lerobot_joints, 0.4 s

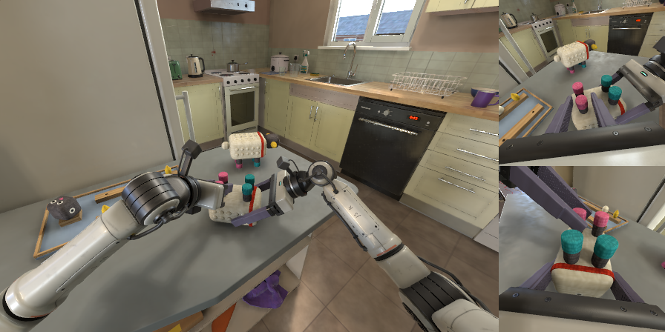R joints 39 24 -23 85 -104 74 -47, 585 -74 29, 28 77 -57, 94 -34 0, 102. L joints 53 19 -53 110 -156 76 37, 588 -19 118, 74 -39 -55, -47 -88 -1, 44. Torso joints 372. Base. Camera 158 -17 452, 83 -16 -54, -19 -98 0
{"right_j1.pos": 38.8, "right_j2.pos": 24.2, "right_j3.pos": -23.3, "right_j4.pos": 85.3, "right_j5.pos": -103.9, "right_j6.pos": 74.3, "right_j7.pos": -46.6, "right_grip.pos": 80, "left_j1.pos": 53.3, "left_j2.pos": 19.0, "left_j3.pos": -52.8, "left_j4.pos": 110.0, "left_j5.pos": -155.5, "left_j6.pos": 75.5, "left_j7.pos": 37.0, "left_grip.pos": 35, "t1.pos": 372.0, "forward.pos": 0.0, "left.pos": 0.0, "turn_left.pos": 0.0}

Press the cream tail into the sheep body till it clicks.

{"right_j1.pos": 38.9, "right_j2.pos": 24.2, "right_j3.pos": -23.3, "right_j4.pos": 85.3, "right_j5.pos": -104.0, "right_j6.pos": 74.3, "right_j7.pos": -46.5, "right_grip.pos": 72, "left_j1.pos": 57.1, "left_j2.pos": 20.7, "left_j3.pos": -49.1, "left_j4.pos": 112.3, "left_j5.pos": -150.0, "left_j6.pos": 80.0, "left_j7.pos": 35.8, "left_grip.pos": 39, "t1.pos": 372.1, "forward.pos": -0.2, "left.pos": 0.0, "turn_left.pos": 0.0}
